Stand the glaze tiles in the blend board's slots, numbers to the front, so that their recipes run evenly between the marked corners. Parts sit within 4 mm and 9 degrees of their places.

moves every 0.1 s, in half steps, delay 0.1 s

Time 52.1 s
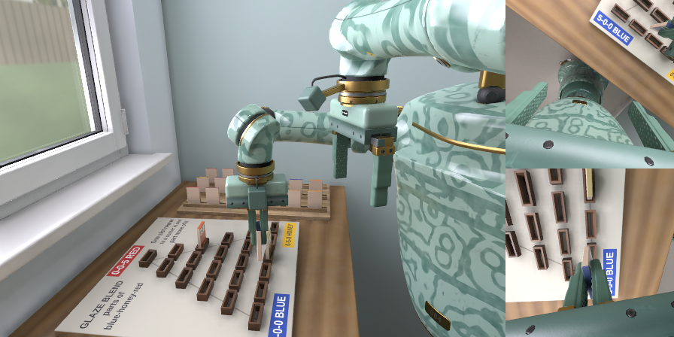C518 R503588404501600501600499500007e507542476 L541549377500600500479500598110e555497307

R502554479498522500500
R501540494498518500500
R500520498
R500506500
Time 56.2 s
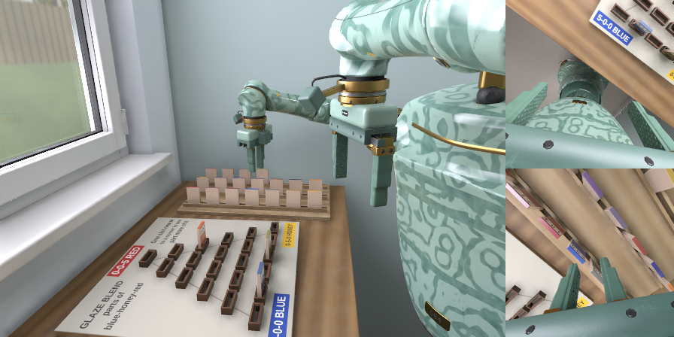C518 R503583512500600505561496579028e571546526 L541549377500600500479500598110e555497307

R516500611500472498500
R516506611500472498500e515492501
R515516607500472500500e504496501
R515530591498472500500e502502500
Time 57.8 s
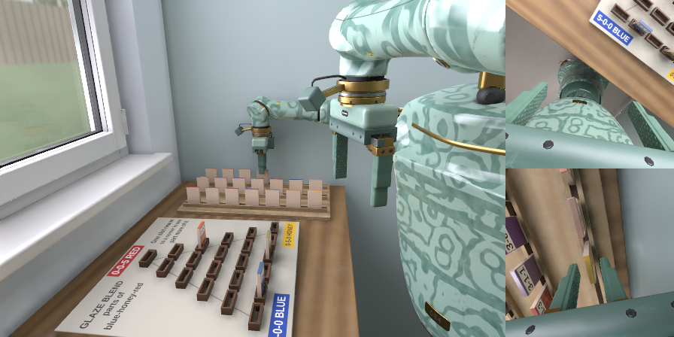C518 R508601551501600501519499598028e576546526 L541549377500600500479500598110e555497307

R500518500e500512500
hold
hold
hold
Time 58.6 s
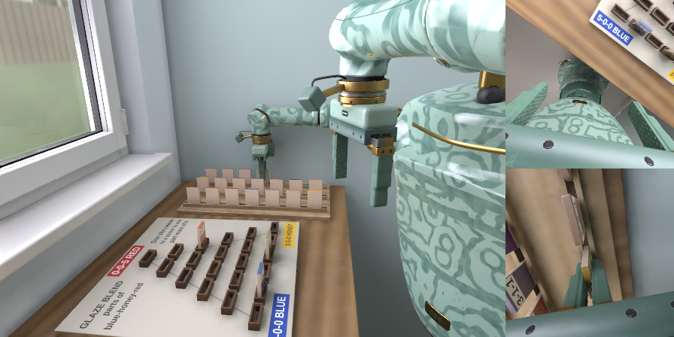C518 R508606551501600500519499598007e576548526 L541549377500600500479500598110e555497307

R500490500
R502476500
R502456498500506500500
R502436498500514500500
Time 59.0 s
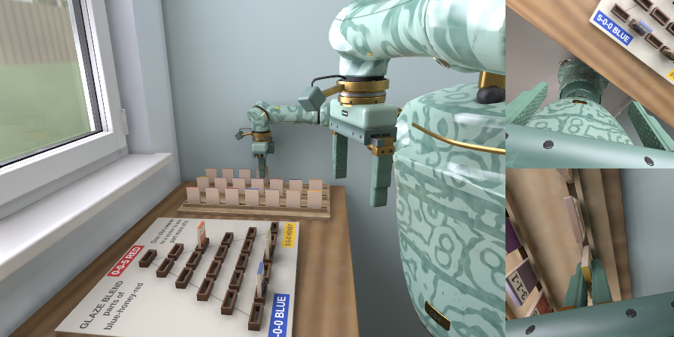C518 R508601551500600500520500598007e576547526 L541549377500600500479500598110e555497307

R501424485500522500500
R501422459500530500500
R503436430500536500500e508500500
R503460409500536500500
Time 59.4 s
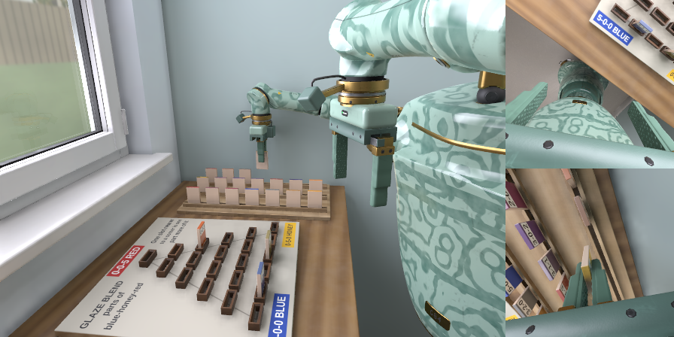C518 R508587545500600501538499593007e577544526 L541549377500600500479500598110e555497307

R501480398498536498500
R502492393498536498500
R504500393498536500500
R504502393498536500500e488522501
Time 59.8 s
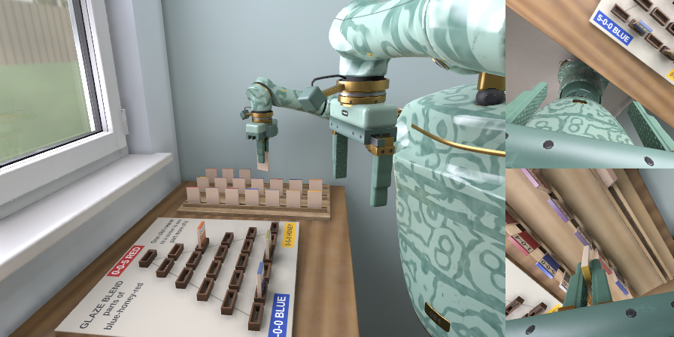C518 R509583523500600502561499579007e579545526 L541549377500600500479500598110e555497307

R503500391498536498500
R501500391498536500500
R502502393498536500500
R501500391496536501500
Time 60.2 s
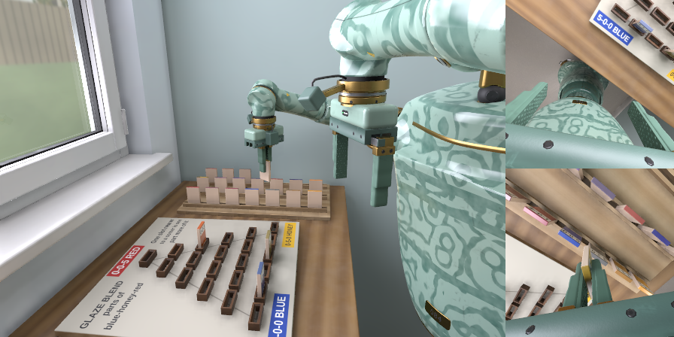C518 R509583500500600502581499559007e575548526 L541549377500600500479500598110e555497307

R501500391496534499500
R503500391498534498500
R503500391498536500500
R503502391498536500500
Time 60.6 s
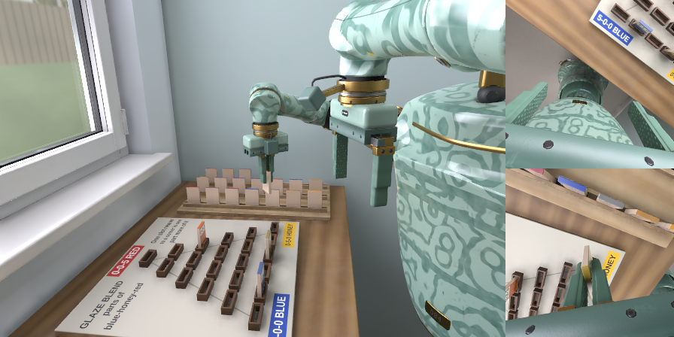C518 R510583474500600502595499533007e559545524 L541549377500600500479500598110e555497307

R502508393498536498500
R502520395498536498500
R503538409496536501500
R503556438496536501500
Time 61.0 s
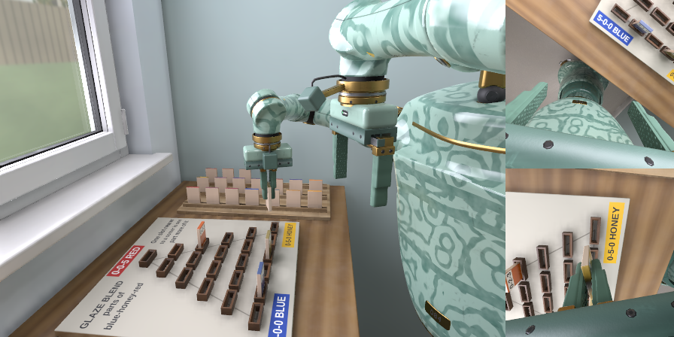C518 R510586455501600502600499509007e546540518 L540549377500600500479500598110e555497307

R503558465498532498500e470500484
R501546485498526498500e489500494
R501528496498518500500
R502512500
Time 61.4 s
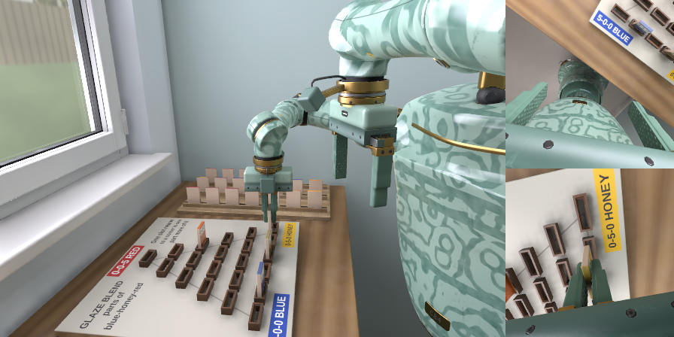C518 R510597449501600501599499487007e539539515 L540549377500600500479500598110e555497307

R502502500500502500500
hold
hold
R502508498
R502518498500502498500
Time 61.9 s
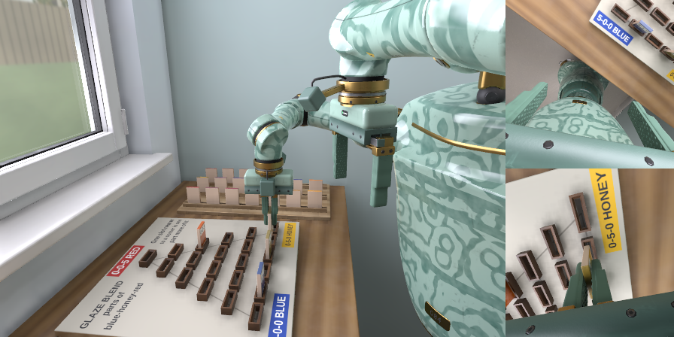C518 R510598448501600500599499485007e539539515 L540549377500600500479500598110e555497307

R502526498
R502528500
R502522500
R502516502500500500521
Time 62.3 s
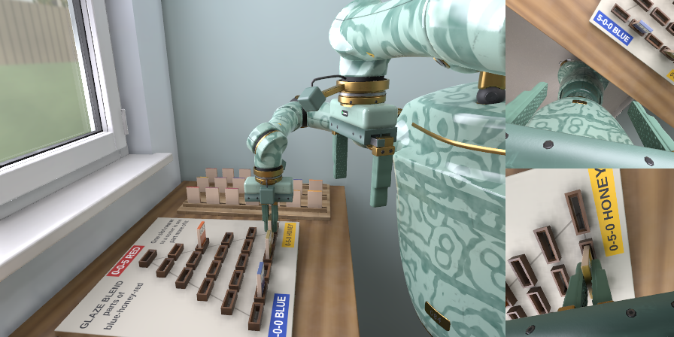C518 R511604448502600500599498484007e538541514 L541549377500600500479500598110e555497307

R500508500
hold
hold
R502496500
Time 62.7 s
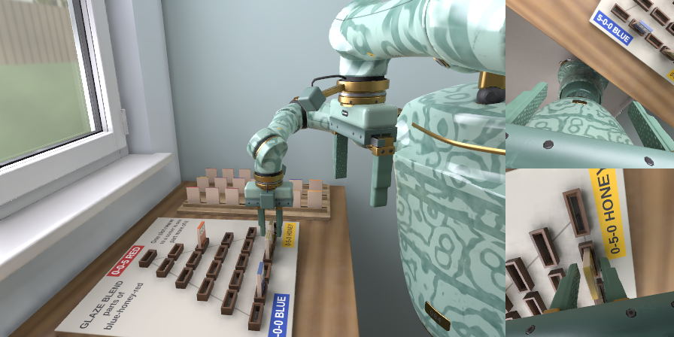C518 R510606448502600500599498484028e538541514 L541549377500600500479500598110e555497307

R502480500
R501458504500498500500
R499440513500492500500
R498432527500484500500
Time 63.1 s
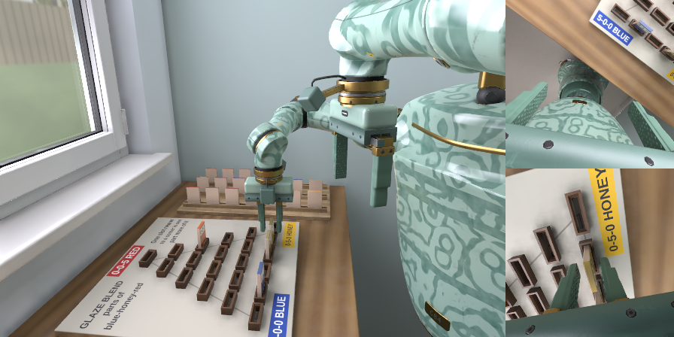C518 R510601448502600500599498485028e538540514 L540549377500600500479500598110e555497307

R491446555500476500500
R488468580502468500500
R487486593502464502500
R486494597502462502500
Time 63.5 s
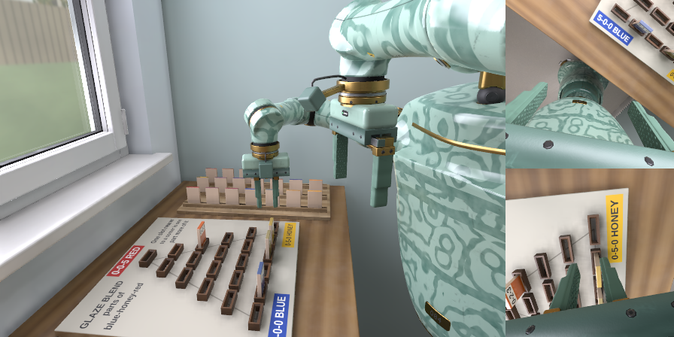C518 R509590459502600500600498502028e548541519 L541549377500600500479500598110e555497307

R486498597502464500500
R484500596502464500500
R484500596502464502500e547520508
R486500597502464502500e539516508
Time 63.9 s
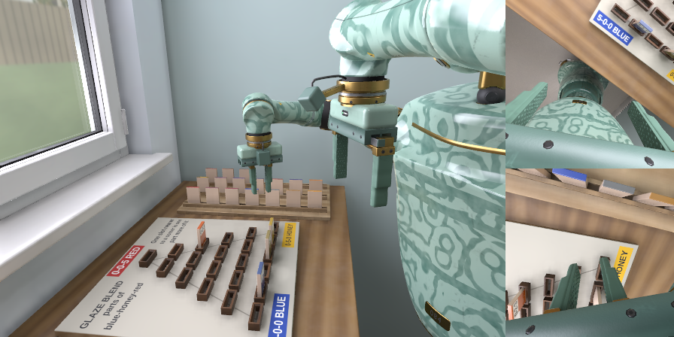C518 R505589480502600500596498529028e561546524 L541549377500600500479500598110e555497307

R486500597502464500500e532508505
R484500597502462500500e526502507
R484502597502462502500
R486502597502464502500
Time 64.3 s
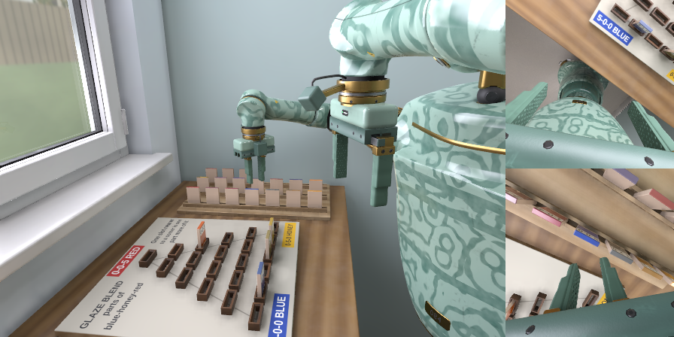C518 R501589503501600500582499558028e569548525 L541549377500600500479500598110e555497307

R486500597502464502500
R486498597502464502500
R484500597502464500500
R484502597502464500500e482498500
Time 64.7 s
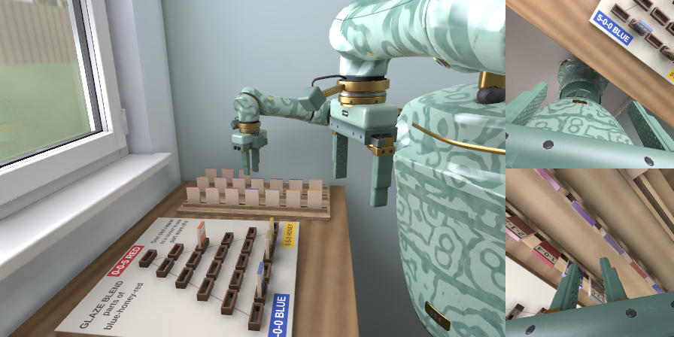C518 R498589521500600500566500575028e569546526 L541549377500600500479500598110e555497307

R486502595502464502500
R486504595502462502500
R486510589502462502500
R487516574502464502500
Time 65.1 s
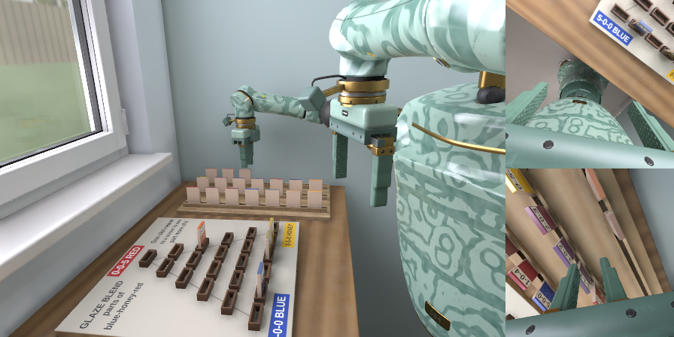C518 R495590542500600499543501590028e564545525 L541549377500600500479500598110e555497307

R493522553504470499500
R496522531504476499500
R499514515502486502500
hold
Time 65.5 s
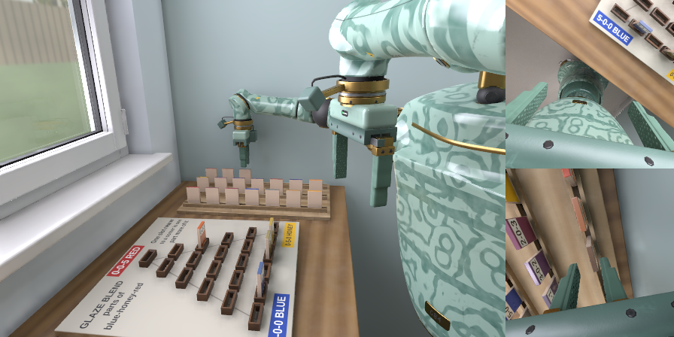C518 R493594554501600499521500598028e558544523 L541549377500600500479500598110e555497307

hold
hold
R500516500
R498532500502500498500
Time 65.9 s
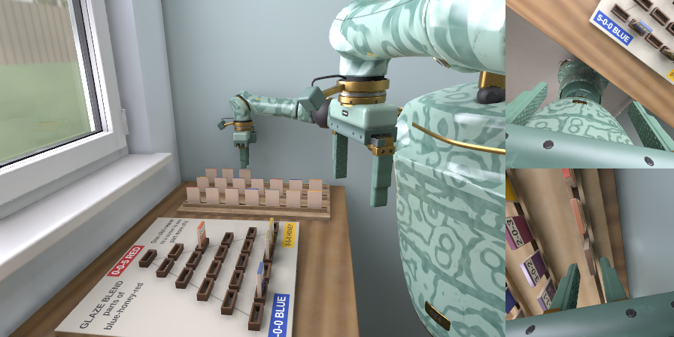C518 R493594554500600500519500598028e558544523 L541549377500600500479500598110e555497307

R500542500
R500544500
R502534500
R500518500
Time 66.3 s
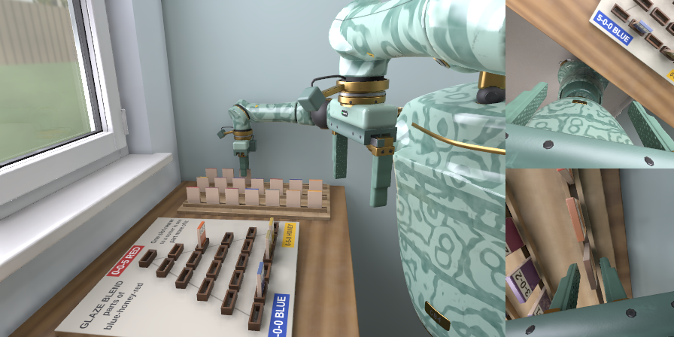C518 R493603554501600501519499598028e557544523 L540549377500600500479500598110e555497307

R502506500
hold
hold
R500498500500500502472
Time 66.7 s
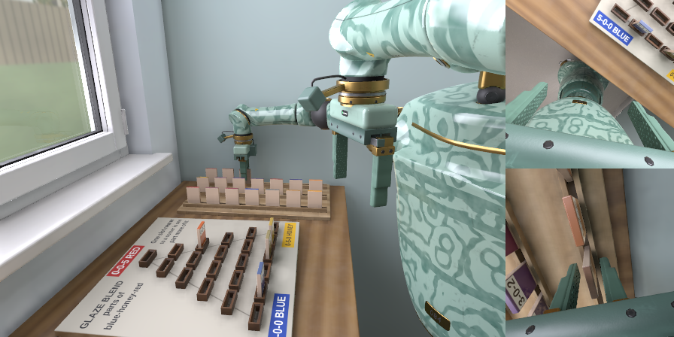C518 R493606554501600501519499598028e558545523 L541549377500600500479500598110e555497307

hold
hold
hold
R500496500
R502484500
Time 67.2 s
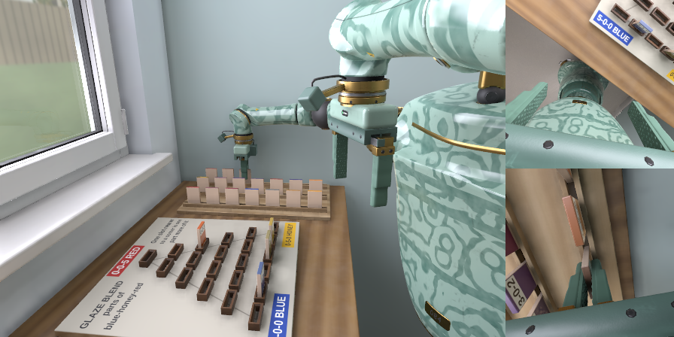C518 R493606554500600501519499598007e558545523 L541549377500600500479500598110e555497307

R502468500
R502446500500508500500
R503428493500516498500
R502422469500524498500
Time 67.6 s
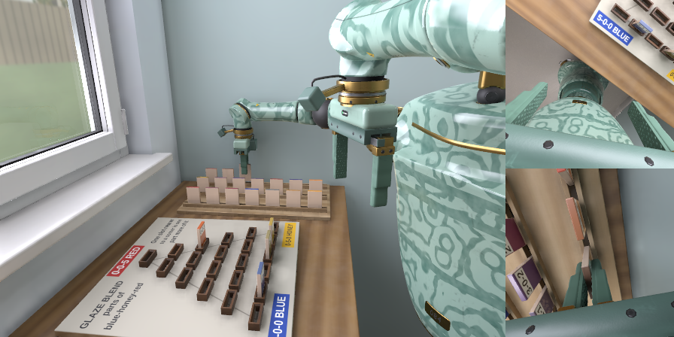C518 R493599554500600501522499598007e558544523 L541549377500600500479500598110e555497307

R500428441500528500500
R502448416500530500500e520504506
R503472399498530500500e518508506
R499490392498530498500e511508504
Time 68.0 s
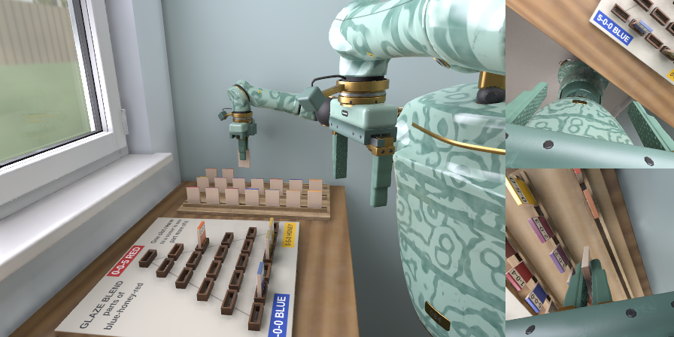C518 R493584540500600502543499590007e563544524 L541549377500600500479500598110e555497307

R501498391498530498500e505504503
R501500389498530500500e498504500
R501500389498530500500e490502500
R501500389498532498500e481500498
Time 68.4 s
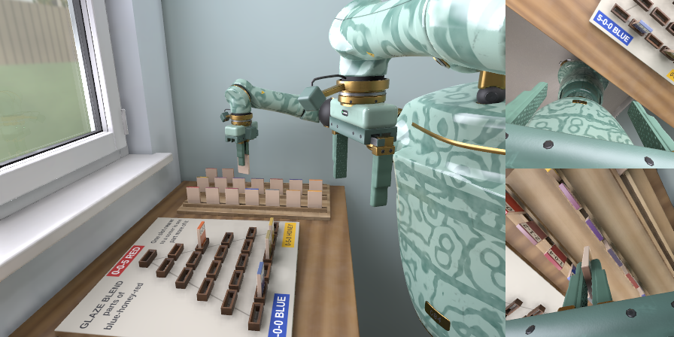C518 R493583520500600501560499580007e563545524 L541549377500600500479500598110e555497307

R501500389498532498500e474496493
R501500389498530500500
R501500389498530500500
R503500389498530498500
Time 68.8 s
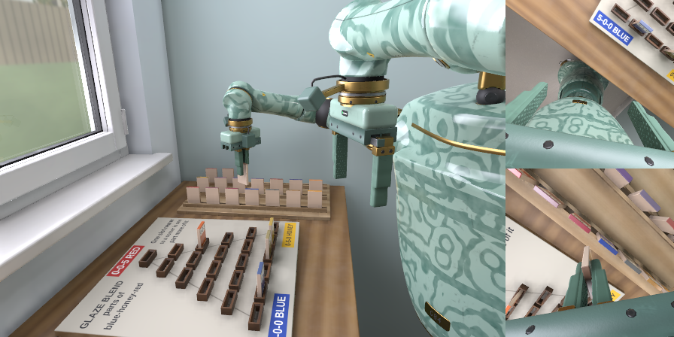C518 R493583496500600502577499564007e558544523 L541549377500600500479500598110e555497307

R502502387498530498500
R501500389498530498500
R501500391498530500500e437478473
R501500391498530500500
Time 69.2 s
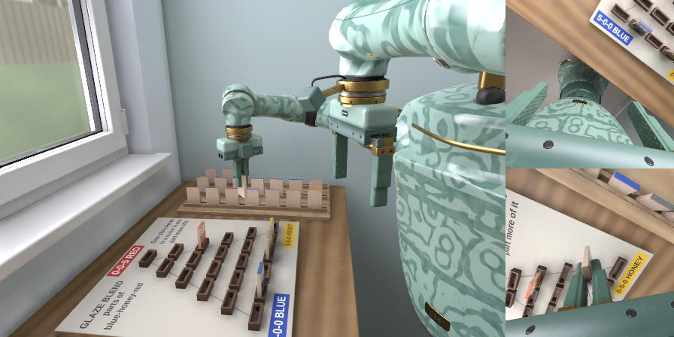C518 R493583472501600501590499544007e546541519 L541549377500600500479500598110e555497307

R503498389498530500500
R503502389498530498500
R501506389498532498500
R501516391498532498500
